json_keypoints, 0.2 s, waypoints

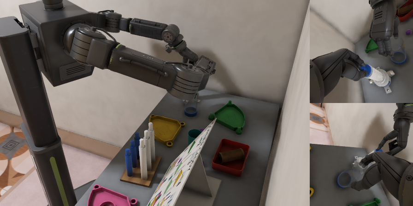R 528 -179 116, 0 0 -100, 36 93 0, 53, tips 13 5 104, 20 71 106, 6 71 105, -8 34 55, -18 33 50. L 598 -83 158, 1 0 -100, -64 77 -1, 8, tips 13 -29 104, 19 -50 105, 5 -49 105, -9 -36 47, -18 -35 43. Base. Camera -228 -1019 810, 46 69 -55, 82 -57 -3
{"right": {"points": [527.1, -178.9, 236.3, 514.5, -212.8, 116.2, 540.8, -144.7, 116.4], "thumb": [12.7, 5.2, 104.4], "index": [19.7, 70.8, 105.6], "middle": [5.5, 70.8, 105.3], "ring": [-8.3, 34.0, 55.5], "little": [-17.6, 32.6, 49.7]}, "left": {"points": [597.0, -82.2, 278.4, 588.7, -71.7, 158.3, 606.5, -93.4, 158.4], "thumb": [13.2, -28.9, 104.1], "index": [18.9, -50.3, 105.3], "middle": [4.9, -48.8, 104.9], "ring": [-8.7, -36.0, 47.3], "little": [-18.3, -35.3, 42.7]}, "base": [0.0, 0.0, 0.000]}

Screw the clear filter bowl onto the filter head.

{"right": {"points": [527.6, -179.2, 234.2, 517.6, -205.9, 114.2, 538.1, -152.6, 114.3], "thumb": [13.2, 22.3, 103.4], "index": [19.2, 69.1, 105.6], "middle": [5.5, 65.3, 104.8], "ring": [-8.2, 34.0, 53.5], "little": [-17.6, 32.6, 48.2]}, "left": {"points": [597.1, -81.4, 261.5, 591.0, -73.7, 141.5, 603.7, -89.1, 141.5], "thumb": [15.6, -45.7, 97.3], "index": [17.8, -38.3, 100.9], "middle": [4.9, -43.2, 102.6], "ring": [-9.0, -35.4, 47.2], "little": [-18.0, -35.3, 42.6]}}
